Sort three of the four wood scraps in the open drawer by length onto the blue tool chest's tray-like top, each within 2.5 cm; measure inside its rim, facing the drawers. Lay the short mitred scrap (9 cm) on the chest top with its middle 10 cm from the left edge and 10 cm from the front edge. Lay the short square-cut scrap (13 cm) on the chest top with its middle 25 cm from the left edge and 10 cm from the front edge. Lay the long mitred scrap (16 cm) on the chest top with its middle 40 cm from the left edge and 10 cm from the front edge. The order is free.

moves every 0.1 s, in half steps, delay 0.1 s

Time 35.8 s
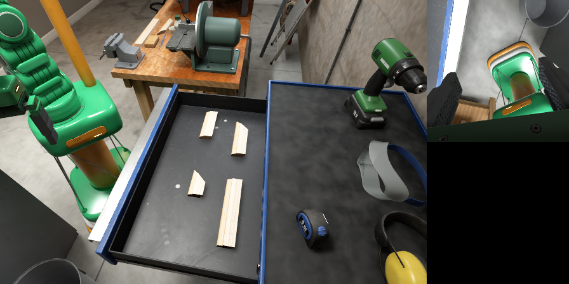C550 R406585323498600493405496470094e354504364

hold
R513510507
R534524514
R561542523494502497500
R582554529483506492500
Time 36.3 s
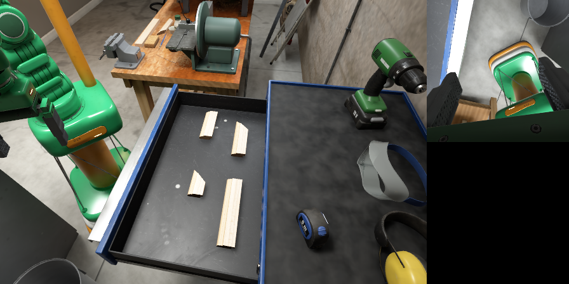C550 R411589325498600493405495470094e357505364

R590558528470510487500
R587558526460514484474e579498574
R581554521454514485500e584504585
R574546518452512485500e595512596
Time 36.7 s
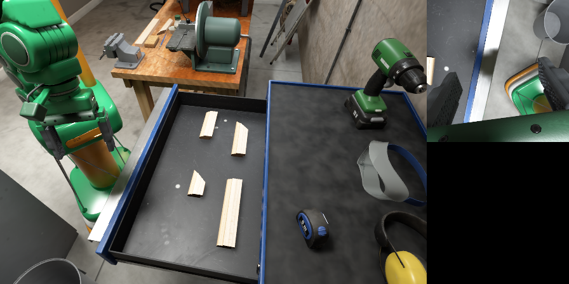C550 R430601330504595469402497480086e373505375

R566540517452512487500e609520609
R560540517454512489500e620534617
R560538515457512491500e626550619
R560538517461512494500e632566616
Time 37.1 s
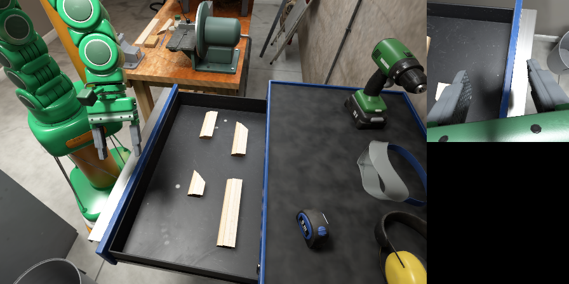C550 R444611334506578438401499490068e396509397

R564538517463512496500e634582614
R567544521472514499500e623586591
R569552522482516500500e609578554
R573556524490516499500
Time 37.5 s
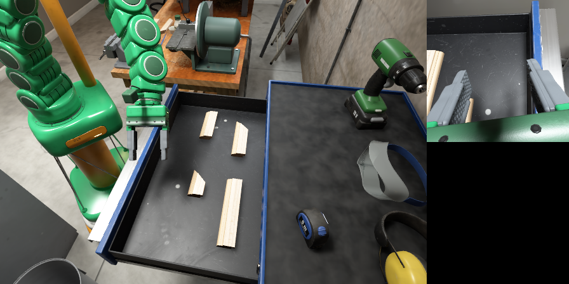C550 R459620338499561421400500501068e425526420

R577570526502516500500
R586580529514516498500
R577582522516512498500
R566576513514506496500
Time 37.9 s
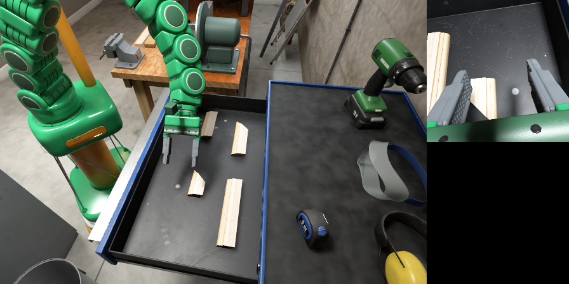C550 R476636344490564424401499513068e445539418

R549562505508502497500
R530544499
R514522496
R504506498
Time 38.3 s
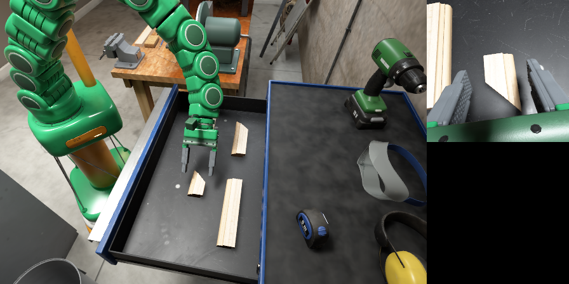C550 R486648346489568427401500515068e456549414

R500498500502500500500
R500498500502500500500
hold
R500502496
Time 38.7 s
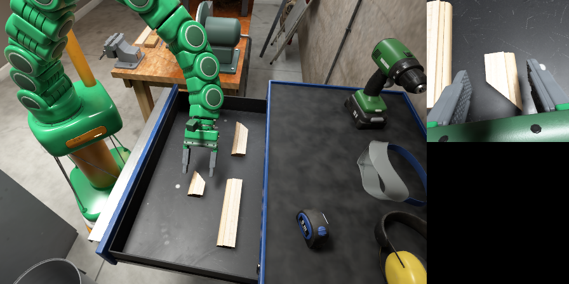C550 R486648345489568428401500515068e457549413

R496514482
R491524471
R490532469
R493534475500502498500
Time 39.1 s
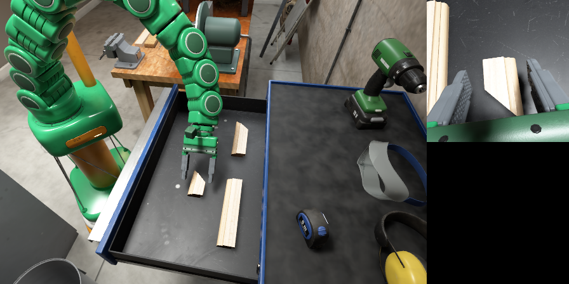C550 R485652341489568428401500515068e457552411

R496528484
R497520492
R500512498
R500504500
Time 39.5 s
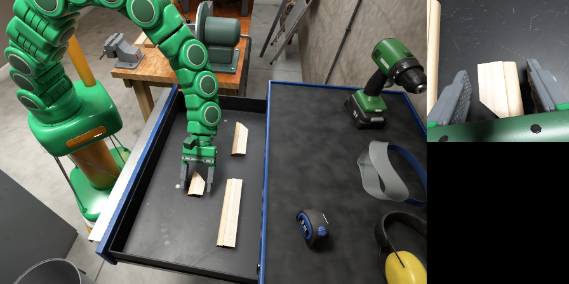C550 R484657338489568428401501516068e459557408

R500500500500500500460
R500500500500500500460
R500500500500500500460
R500498500500500500460
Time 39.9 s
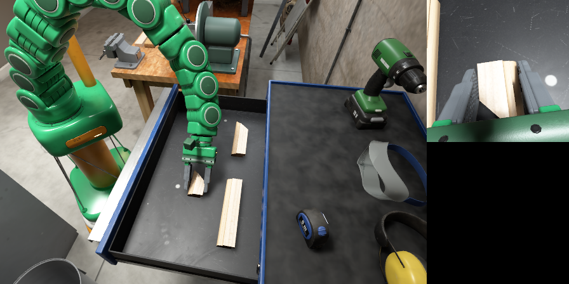C550 R484658338489568428401501516047e459557408

R500500500500500500490
R500500500500500500490
R498500500500500500490
hold
hold
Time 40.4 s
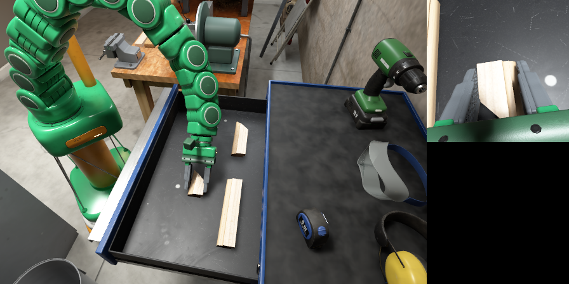C550 R484658338489568428401501516046e459557408

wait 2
R511474507500498500500
R522446516500496500500
R544424529494492501500
R563414541488484501500
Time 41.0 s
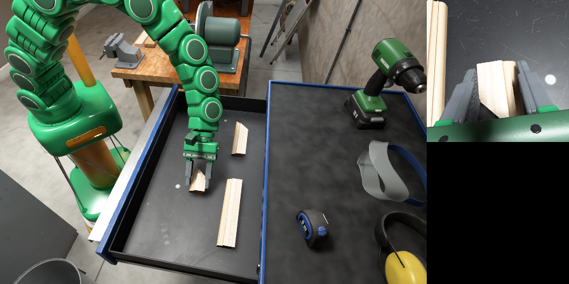C550 R486652340490568428401500514046e458553409

R578412552484474502500
R585420557484466502500
R591430560486462500500
R597436562492460499500
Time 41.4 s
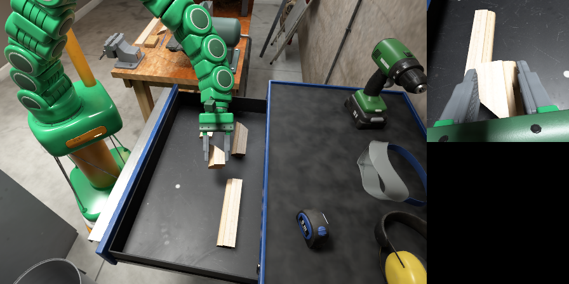C550 R502634351503561421400500497046e456546423

R602442565496458498500
R604450567500456498500e492476521
R608458568502456498500e499482512
R610466570502456498500e507490507
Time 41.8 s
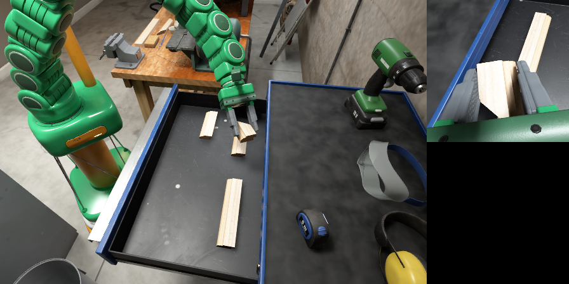C550 R523621365527557423406500467046e455541432

R612476570502456500500
R615484572504458502500
R615496574509460505500
R610508568513464509500
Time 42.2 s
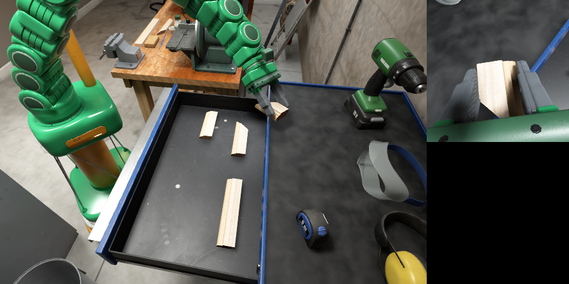C550 R548615381549559435420499440046e459540433

R603514559513474509500
R590524550509482507500
R567528539
R545530525502496500500
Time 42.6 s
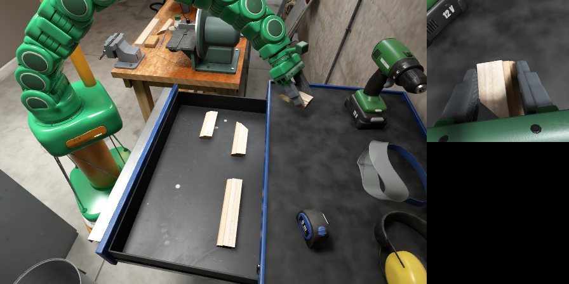C550 R570618395555568451434500425046e470548430

R523516511
hold
hold
hold
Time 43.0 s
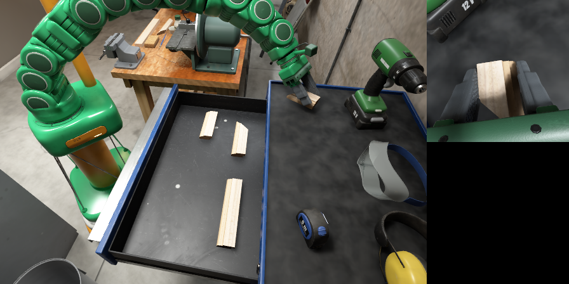C550 R576622399556568453435501424046e475553432

R504512496
R505524493498500502500
R505524493
R502516498500500500522
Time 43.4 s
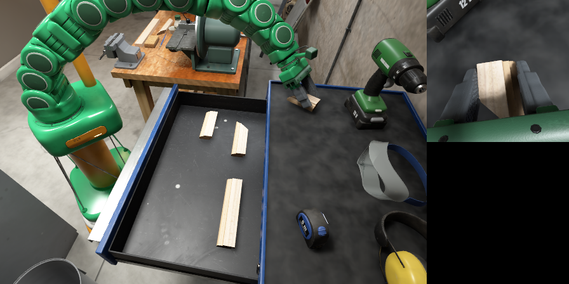C550 R576624398556568453435500424046e476555432

R500508500
R500504500
hold
hold
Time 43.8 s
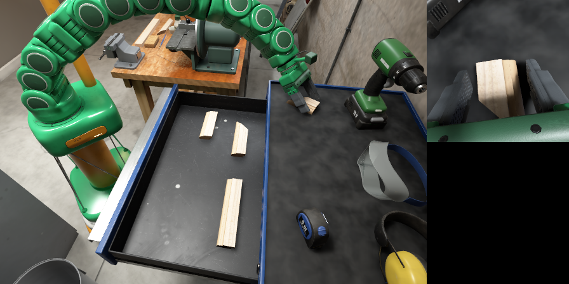C550 R577627397556568453435500424068e476557431

hold
hold
R487480510500502500500
R470462521500504498500
R445452532495512494500
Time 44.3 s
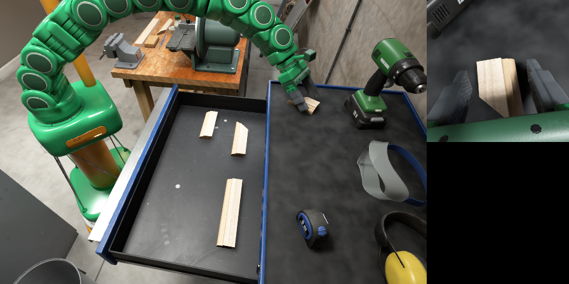C550 R575624399556568452435500424068e476556432

R421456535491522491500
R405462533487532489500
R394484524487542491500
R390498520489546495500
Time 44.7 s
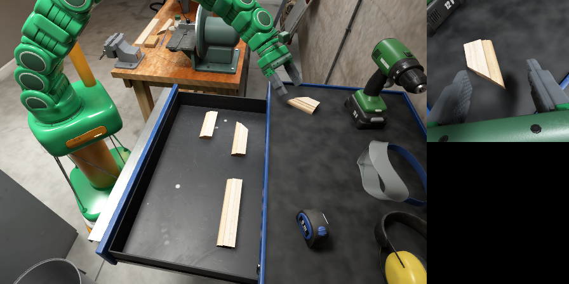C550 R557616406550560438422500437068e465546444

R387512519494548499500
R387524519498550500500e489504549
R385534517498550502500
R385546513500550504500
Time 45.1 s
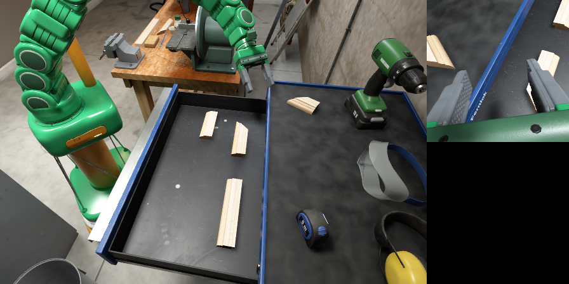C550 R533619409528557423406501467068e458545459

R389552512502550504500
R395558514508548503500
R399564513514544502500
R409566510516534502500
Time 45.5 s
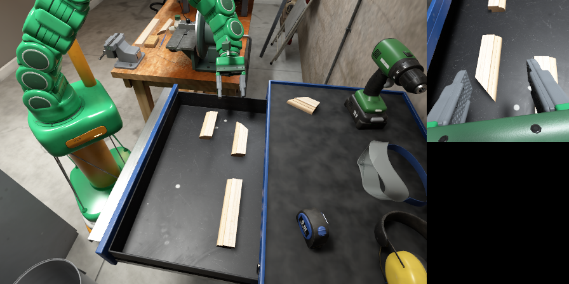C550 R510631412500561421400501500068e458547464

R422560505514524500500
R441550499510514501500
R459536495
R481518496
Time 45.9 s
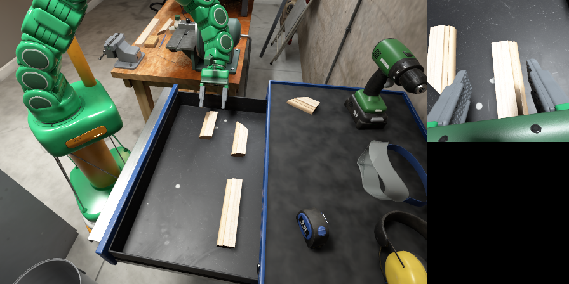C550 R495643412489567427401500515068e457548461

R492506499502502500500
hold
hold
R495516476500500502500
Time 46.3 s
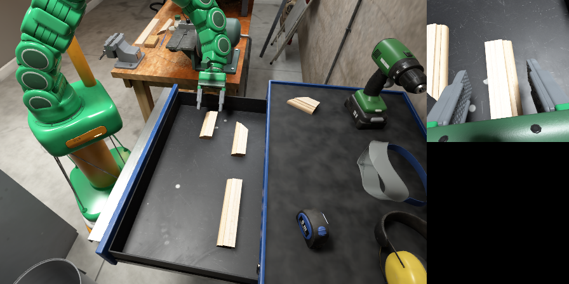C550 R494644411489568428401501516068e456549460

R489532455
R486546449
R489550459
R493544473
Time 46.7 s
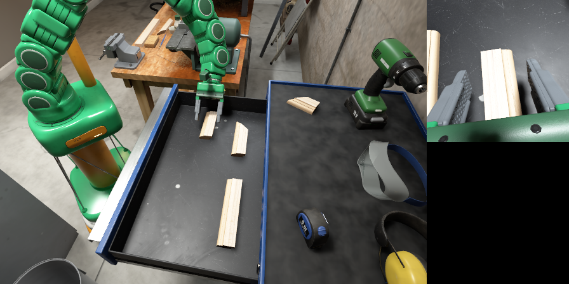C550 R492652403488568428401500516068e458552456

R496532486
R500518496
hold
hold
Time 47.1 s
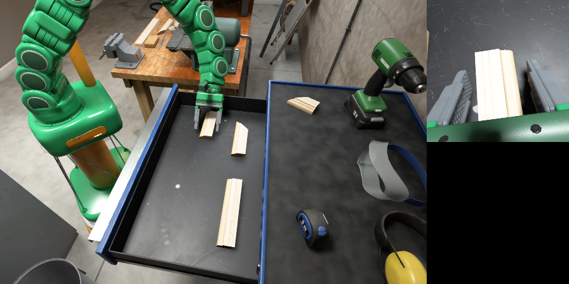C550 R491658400488568427401500516068e461558454

R500498500502500500460
R500500500500500500460
R500500500500500500460
R500500500500500500460
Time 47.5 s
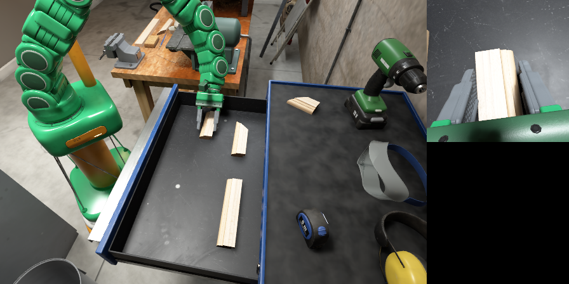C550 R491658400488568428401500516047e461558454

R500500500500500500490
R500500500500500500490
R500500500500500500490
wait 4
R508474495
R519444488498496500500
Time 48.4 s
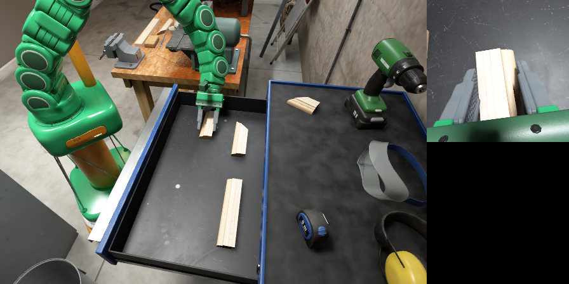C550 R491658400488568428401499516046e461558454

R538420476494488501500e486456485
R556408464486478502500e487460489
R572408456482468500500
R581414451482460498500
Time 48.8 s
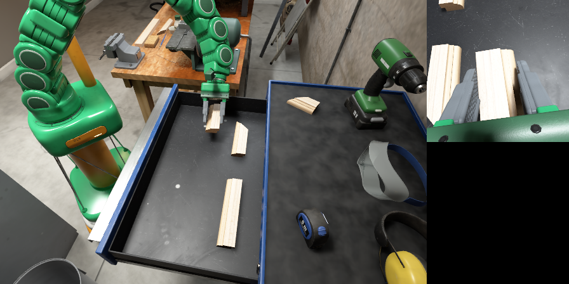C550 R499643395494565424400499507046e458549451

R589422450488454499500
R595430449496452498500
R601442448498450498500
R607454448500450498500
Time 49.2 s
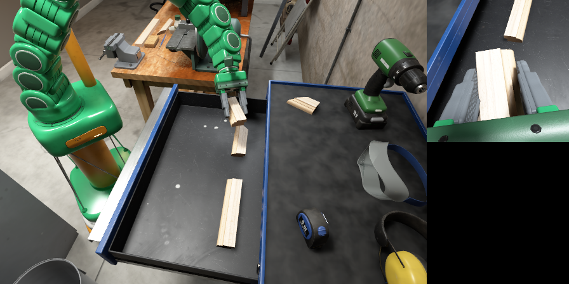C550 R518625385519558421403499476046e455542446

R609466450502450500500
R609476450504450502500
R606488454508454503500
R602498456511460505500
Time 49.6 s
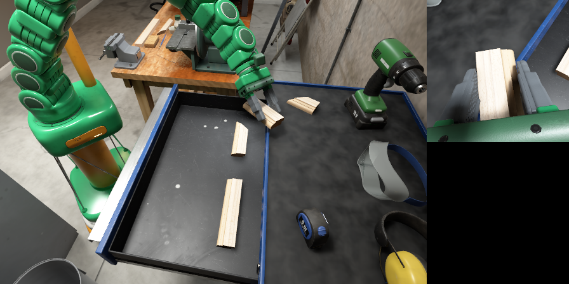C550 R541617374544559433417499444046e457540429

R596510457511466507500
R592516456511476507500
R572528462507486505500
R551528472502492502500
